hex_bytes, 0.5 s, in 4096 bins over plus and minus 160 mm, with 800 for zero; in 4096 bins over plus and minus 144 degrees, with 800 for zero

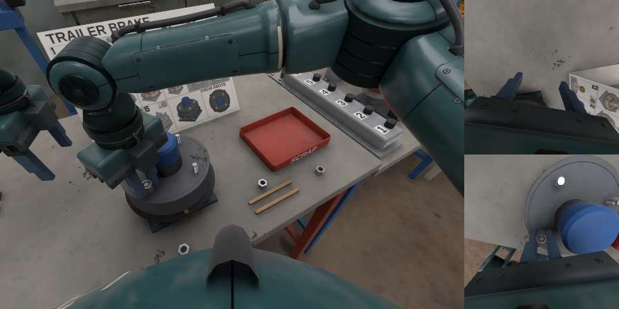R -151 332 224, 1 100 -1, 52 0 86, 18. L -337 323 282, 0 100 0, -10 0 99, 74. Base. Camera 450, 0 75 66, 100 0 0

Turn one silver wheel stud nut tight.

807801803808804B53E0E80080080080080080052F800800800
